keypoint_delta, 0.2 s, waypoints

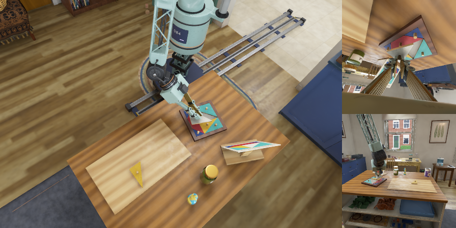R 226 995 576, 67 69 -29, 38 1 92, 9. Base. Camera 1099, 7 86 50, 100 -9 0

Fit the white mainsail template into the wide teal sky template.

R525507515514498526504498520 B500500500
